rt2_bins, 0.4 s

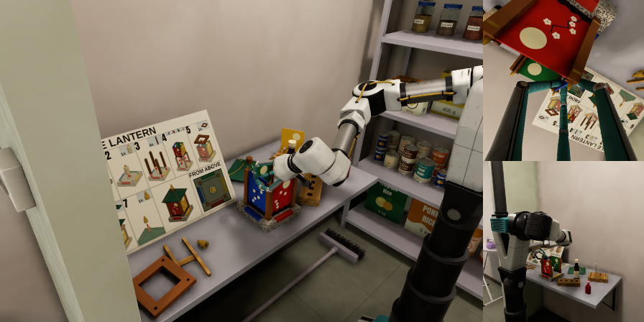R 531 274 172, 76 -4 -65, 6 100 0, 0, tips 0 -9 199, 5 3 199, -4 3 199. Base. Camera -150 968 808, 64 -58 -50, -67 -74 1

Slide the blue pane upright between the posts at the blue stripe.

0 128 130 128 128 128 128 255 128 122 130 135 132 132 121 132 132 128 128 128
